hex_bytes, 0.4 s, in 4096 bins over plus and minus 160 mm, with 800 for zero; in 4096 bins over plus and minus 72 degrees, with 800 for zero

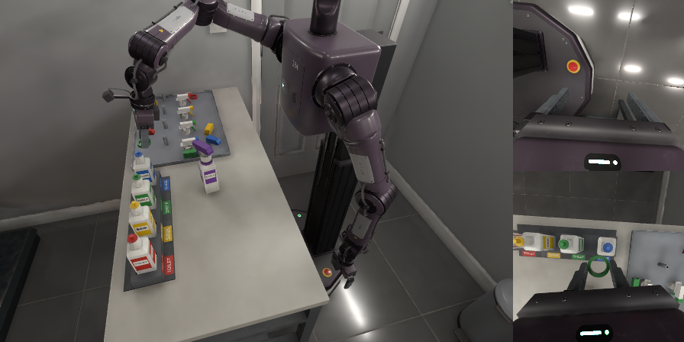R -357 541 710, -22 97 -9, -39 0 92, 41. L 365 1180 584, 1 100 1, 27 0 -96, 110. Base. Camera 1625, 0 69 72, 100 0 0

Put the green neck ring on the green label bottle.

9E642393C80C7F77BDB8A801804803800800800000800800800
